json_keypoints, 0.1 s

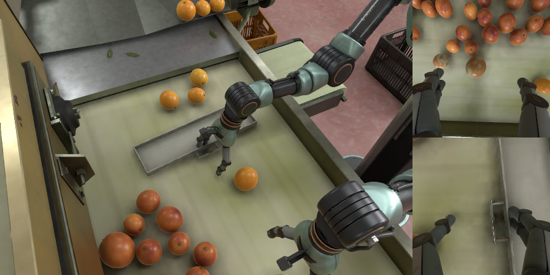R 687 -161 25, 38 1 -93, 3 -100 0, 95, tips 0 -56 146, 12 56 146, -12 57 146. L 702 238 209, 16 0 -99, 0 -100 0, 126, tips 0 75 145, 12 -74 147, -12 -74 147. Camera 923 312 874, -24 -52 -82, -91 42 0
{"right": {"points": [642.0, -162.3, 135.9, 685.0, -103.6, 24.5, 688.9, -218.7, 24.8], "thumb": [0.0, -55.7, 145.6], "index": [11.5, 56.3, 146.4], "middle": [-11.5, 57.0, 146.3]}, "left": {"points": [682.5, 237.9, 327.7, 701.5, 164.8, 209.3, 701.6, 310.9, 209.2], "thumb": [0.0, 75.1, 145.4], "index": [11.5, -74.1, 146.5], "middle": [-11.5, -74.1, 146.5]}}

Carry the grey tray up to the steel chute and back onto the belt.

{"right": {"points": [641.4, -159.1, 149.6, 683.9, -84.6, 38.4, 688.9, -230.6, 38.4], "thumb": [0.0, -74.7, 145.6], "index": [11.5, 77.3, 145.4], "middle": [-11.5, 76.0, 146.3]}, "left": {"points": [682.7, 238.6, 327.4, 701.7, 165.5, 209.0, 701.7, 311.6, 208.9]}}
